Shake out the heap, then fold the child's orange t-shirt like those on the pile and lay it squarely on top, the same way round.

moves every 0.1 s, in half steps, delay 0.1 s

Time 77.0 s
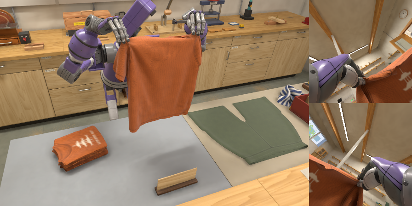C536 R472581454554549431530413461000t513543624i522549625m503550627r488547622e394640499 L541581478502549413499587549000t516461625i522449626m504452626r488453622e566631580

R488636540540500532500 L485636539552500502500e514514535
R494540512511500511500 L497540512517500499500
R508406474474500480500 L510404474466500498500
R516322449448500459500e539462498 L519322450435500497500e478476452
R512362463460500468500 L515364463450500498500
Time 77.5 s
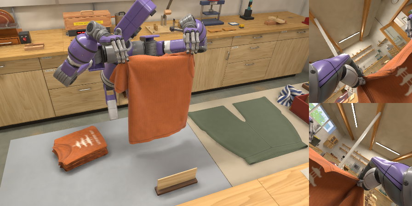C536 R470599459546566441540425448000t513543624i522550625m503550627r488547622e391644499 L539598483502566425498575566000t516461625i522449626m504452626r488453622e568633585

R501464492488500491500 L504464492484500499500
R491592527526500520500 L490592526531500501500
R485676549551500539500 L481674547565500503500e522522548
R487638538540500532500 L485638539552500502500
R494538512511500511500 L495536514516500501500
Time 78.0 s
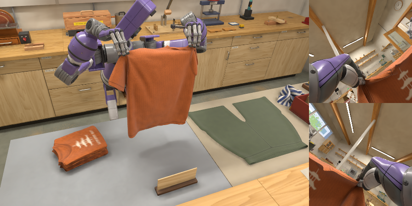C536 R470605461543571444543429444000t513543624i522550625m503550627r488547622e389645499 L538605485502571430498570571000t516461625i522449626m504452626r488453622e569634587

R508408474474500480500 L510406474468500497500
R516322449448500459500e539464498 L519322450435500497500e478476452
R511364461460500468500 L515364463449500499500e482480463
R503464490488500491500 L504464492484500499500
R492590526526500520500 L491590525531500501500
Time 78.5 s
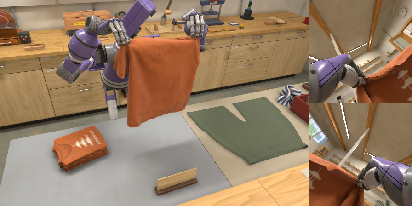C536 R472581453554548431529412462000t513543624i522549625m503550627r488547622e394640499 L541581478502549413498587549000t516461625i522449626m504452626r488453622e566630580

R485676549552500541500 L481676547565500503500
R487636538540500532500 L485636539551500501500e514514535
R493552513 L495550514
R500500490495500496500 L505500491494500499500
R504486476484500489500 L513486477482500499500
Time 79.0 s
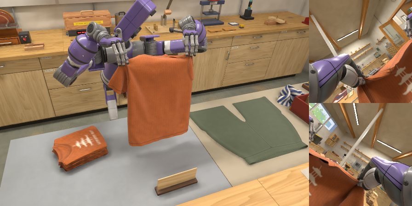C536 R469607461542573446545432442000t513544624i522550626m503550627r488547622e389646499 L538607486502573432498568573000t516461625i522449626m504452626r488453622e569634587

R508490468486500488500 L515488471482500499500
R508496468491500492500e497514500 L515494471487500500500
R506500475494500495500 L510500477493500501500
R503500485 L506500485
R502500493
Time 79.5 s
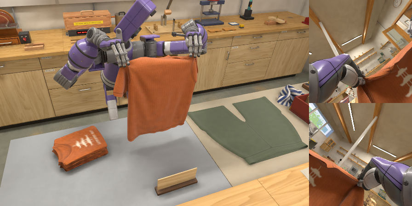C536 R471605453547564439539423449000t513543624i522550625m503550627r488547622e389649499 L541605479502565424498576564000t516461625i522449626m504452626r488453622e569637585

hold
hold
hold
hold
hold
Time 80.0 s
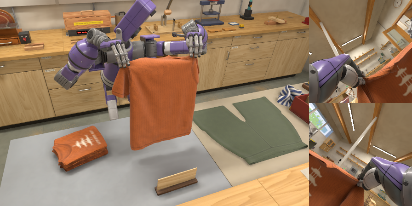C536 R471605453547564439539423449000t513543624i522550625m503550627r488547622e389649499 L542605478502564423498577564000t516461625i522449626m504452626r488453622e569637584

hold
hold
hold
hold
hold
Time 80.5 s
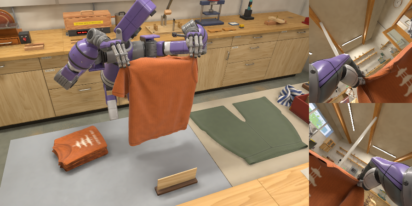C536 R471605453547564439539423449000t513543624i522550625m503550627r488547622e389649499 L542605478502564423498577564000t516461625i522449626m504452626r488453622e569637584

hold
hold
hold
hold
hold
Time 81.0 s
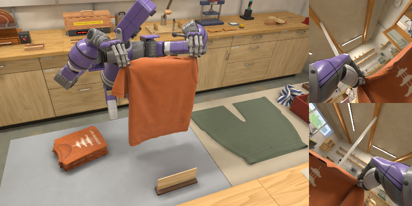C536 R471605453547564439539423449000t513543624i522550625m503550627r488547622e389649499 L542605478502564423498577564000t516461625i522449626m504452626r488453622e569637584

hold
hold
hold
hold
hold
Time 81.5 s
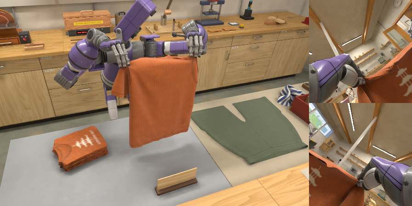C536 R471605453547564439539423449000t513543624i522550625m503550627r488547622e389649499 L542605478502564423498577564000t516461625i522449626m504452626r488453622e569637584

hold
hold
hold
hold
hold
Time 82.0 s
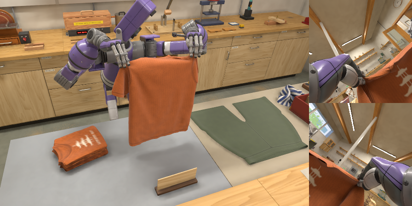C536 R471605453547564439539423449000t513543624i522550625m503550627r488547622e389649499 L542605478502564423498577564000t516461625i522449626m504452626r488453622e569637584

hold
hold
hold
hold
hold
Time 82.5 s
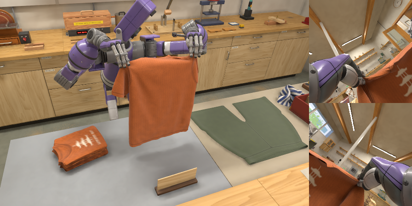C536 R471605453547564439539423449000t513543624i522550625m503550627r488547622e389649499 L542605478502564423498577564000t516461625i522449626m504452626r488453622e569637584

hold
hold
R501500494 L504502495499500498500
R504502489 L506504488
R508504481 L508506481
R509504473 L510504474499498498500
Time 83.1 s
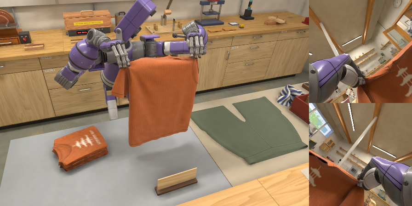C536 R472606451547564439539423449000t513543624i522550625m503550627r488547622e390650499 L542606476502564423498577564000t516461625i522449626m504452626r488453622e569637583

R513504467 L513504467
R513504465499500498500 L513504465497500500500
R515504461 L516504462
R514504459497500500500 L517502459e490498477
R515502461497500500500 L515502461e490494480
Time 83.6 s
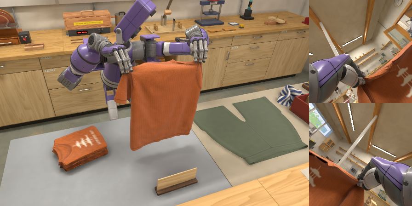C536 R476607441547563439539423450000t513543624i522550625m503550627r488547622e394650498 L546607466503563422499578563000t516461625i522449626m504452626r488453622e566637577

R513502462 L513502462
R512504466499500498500 L514504466497500500500
R509504473 L511504471
R507504479 L508502481
R505502486497500500500 L503502488
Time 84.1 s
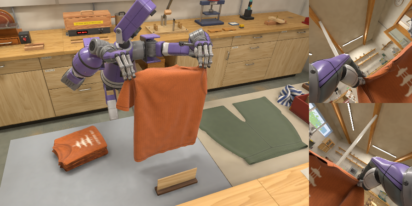C536 R478608433548563438538422450000t513543624i522550625m503550627r488547622e398650498 L549607458503562422499578562000t516461625i522449626m504452626r488453622e564637572

L504502495
hold
hold
hold
hold
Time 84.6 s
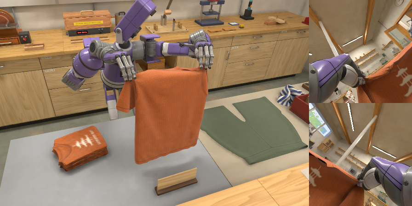C536 R479608432548562438538421451000t513543624i522550625m503550627r488547622e399650498 L549608457503562422499579562000t516461625i522449626m504452626r488453622e563637571

hold
hold
hold
hold
hold
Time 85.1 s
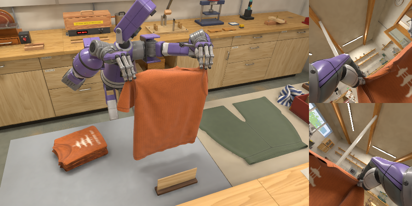C536 R479608432548562438538421451000t513543624i522550625m503550627r488547622e399650498 L549608457503562422499579562000t516461625i522449626m504452626r488453622e563637571

hold
hold
hold
hold
hold
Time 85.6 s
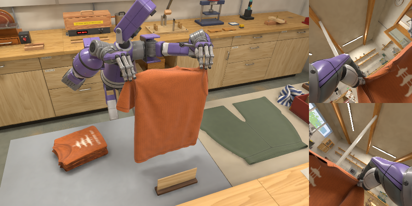C536 R479608432548562438538421451000t513543624i522550625m503550627r488547622e399650498 L549608457503562422499579562000t516461625i522449626m504452626r488453622e563637571

hold
hold
hold
hold
hold
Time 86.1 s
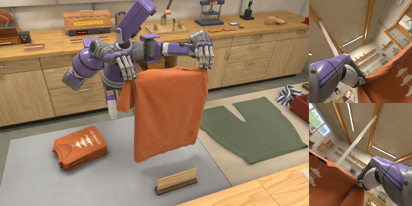C536 R479608432548562438538421451000t513543624i522550625m503550627r488547622e399650498 L549608457503562422499579562000t516461625i522449626m504452626r488453622e563637571

hold
hold
hold
hold
R502504496499500498500 L502504496498500501500
R504508489 L504508489497500502500
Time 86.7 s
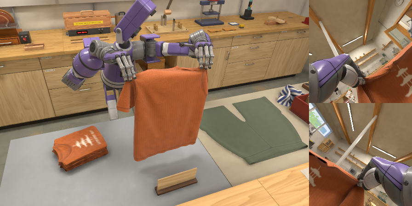C536 R479608432548562438538421451000t513543624i522550625m503550627r488547622e399650498 L549608457503562421499579562000t516461625i522449626m504452626r488453622e563637571

R508514481500500497500 L508514481
R509516475499500498500 L509516475497500500500
R511520469499500498500 L511520469
R513520465499500498500 L513520465497500500500
R515520461496500498500 L515520461497500500500
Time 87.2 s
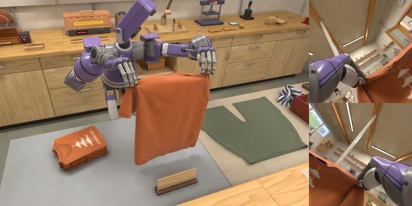C536 R482612424549560437537420452000t513543624i522550625m503550627r488547622e402652497 L552612450502560420498580560000t516461625i522449626m504452626r488453622e561640567

R515522461496500498500 L517522459497500500500
R513524462 L515522461497500500500
R513524462498500497500 L515524463496498501500e484506479
R513522467 L513524467e488504481
R511524471 L511524471497500500500
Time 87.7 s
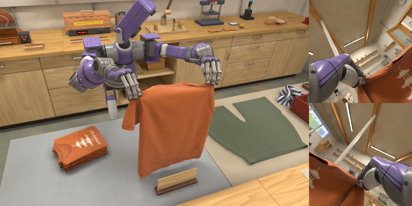C536 R485618415550558436535419454000t513543624i522550625m503550627r488547622e406653497 L555618440502558418497582558000t516461625i522449626m504452626r488453622e558641561

R507526479497500500500 L508526478
R505528486 L505526486
R501528494 L502526496
R498526501 L501526502499500498500
R498528504 L501530504
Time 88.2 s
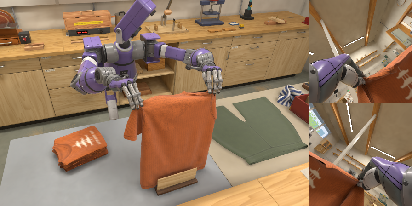C536 R486626411550557435535418455000t513543624i522550625m503550627r488547622e408657498 L557625436502557418498582557000t516461625i522449626m504452626r488453622e557645559

R497532510 L496532508
R493534521e474532502 L492534519
R487538535 L487538535501500502500
R482540549501500502500 L482540549
R477546558 L480546559503500500500
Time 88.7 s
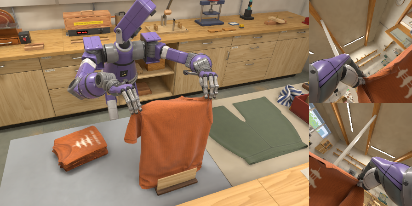C536 R484634417550557435535418455000t513543624i522550625m503550627r488547622e403664498 L555634442502557418498582557000t516461625i522449626m504452626r488453622e560652563

R476548564504500502500 L476550564
R474556568 L473556569503500500500e526542560
R474558571 L471558570503500500500
R472560572502498503500 L471560570504502499500
R472562572e444544533 L472564572506502501500
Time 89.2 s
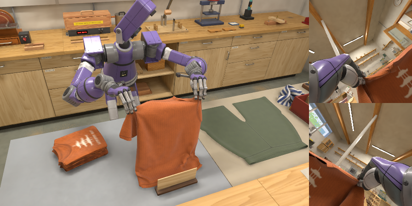C536 R478648435549559436536419453000t513543624i522550625m503550627r488547622e391680504 L548648460503559419498581559000t516461625i522449626m504452626r488453622e567664578

R472566575504500502500 L472568575
R473568576504500502500 L472570575504500499500
R473566574504500502500 L472570572504500499500
R472568572504500505500 L472570572506500501500
R473568569 L473570569
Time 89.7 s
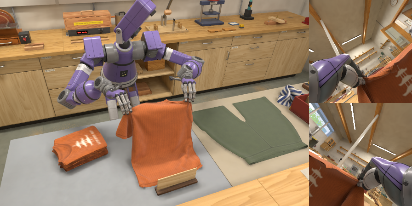C536 R471665455548561438537421451000t513543624i522550625m503550627r488547622e378693515 L541665479503561421498579561000t516461625i522449626m504452626r488453622e570674597

R475570570502498503500 L474570568506500501500e500506566
R476568567504500502500 L476570567e499500564
R476564561504500502500 L478564560503500500500
R478564560504500502500 L477566558503500500500
R482558555502500503500e464518555 L479560554504500499500
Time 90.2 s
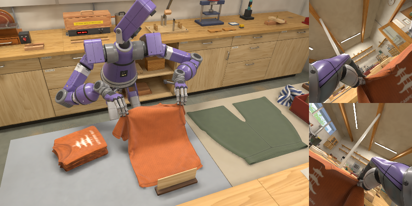C536 R464685474547564440539423449000t513543624i522550625m503550627r488547622e365705534 L534685499503564423497577564000t516461625i522449626m504452626r488453622e570676616

R482560552502500503500 L480562553
R481558547502500503500 L482558549503500500500
R483554543 L484554545504500502500
R486552544502500503500 L485552542
R487550538 L487550538504500499500e496496521
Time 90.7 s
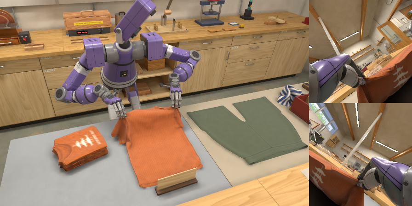C536 R460698486546566441540425448000t513543624i522550625m503550627r488547622e359708547 L530699511502566425497575566000t516461625i522449626m504452626r488453622e569676625

R487548535503500500500 L487548535e496496518
R487542533503500500500 L487544533e495500516
R488538530 L489540529503500500500
R491538527501500502500 L491538525
R493532523501500502500 L492532522
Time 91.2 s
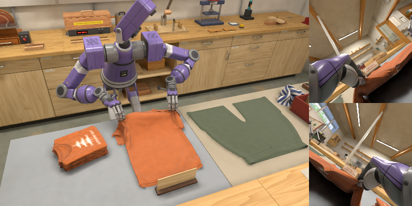C536 R456710495545567442541426446000t513543624i522550625m503550627r488547622e356711562 L526710519502567426497574567000t516461625i522449626m504452626r488453622e567676630

R493526518 L492526519502500499500
R494522515501500502500 L494520515
R494518512 L497518512
R498510507 L498510507
L500504503
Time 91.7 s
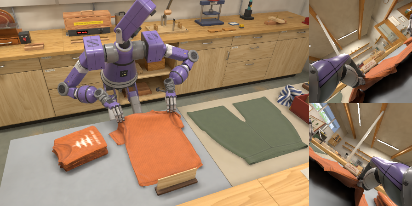C536 R455716500545568442541427446000t513543624i522550626m503550627r488547622e355712571 L525717524503568427498573568000t516461625i522449626m504452626r488453622e566678633

hold
hold
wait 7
R495506504502498503500 L499506508503500500500
R492514509e486488498 L498512514506500501500
R490520513502500503500e489492509 L496518518506502501500
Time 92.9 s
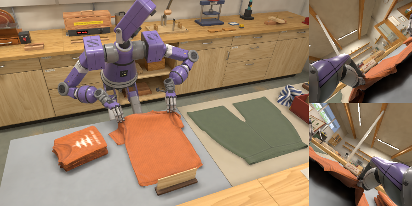C536 R455717500545569443542428445000t513543624i522550626m503550627r488547622e354711571 L525717525502568427498573568000t516461625i522449626m504452626r488453622e566677633

R492524516504500505500e495498519 L495522519506500501500
R494526515e500500526 L495526516
R495528514e500502530 L495528514
R496524511e502502526 L496524511
R496520508e503502520 L498520507
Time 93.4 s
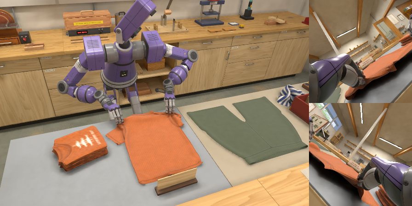C536 R453723504543571444544430444000t513544623i522550626m503550627r488547622e353711576 L523723529502571430497570571000t516461625i522449626m504452626r488453622e565678635

R498516504 L498514504
R498508501 L500510503
hold
hold
hold
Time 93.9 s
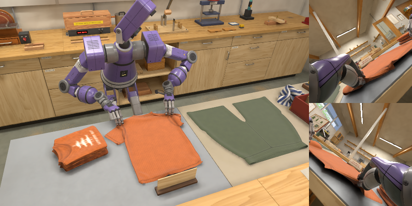C536 R452726505543571444544430444000t513544623i522550626m503550627r488547622e354711579 L523727530502571430497570571000t516461625i522449626m504452626r488453622e564680636

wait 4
Rt508538477i496475486m503485491r500501500 L501498502t506457475i495527485m502513492r500499500
R500498500t505522489i498489494m502496495r499508501 L501496502t503473487i497514493m501502496r499493500
R500496500t503496499i499509501m501512500r499518502 L500494500t500499497i499495499m500486500r499482502
R501494502499500498500t502483501i499517501m501516500r500518500 L500496500t500513500i500485500m501485500r500482500
R501496502499502498500t503479502i499518500m501514499r501513499 L500496500t500516500i501483500m501484500
